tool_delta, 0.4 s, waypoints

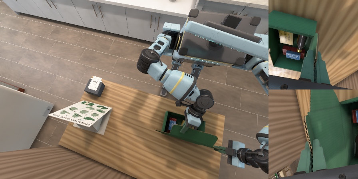R 207 699 25, -31 73 -60, 21 67 71, 2. L 406 789 -70, -41 90 14, -28 2 -96, 2. Base. Camera 1771, -7 94 35, 100 7 0

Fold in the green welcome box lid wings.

R499516502533499504498 L501500502501500499498 B500500500
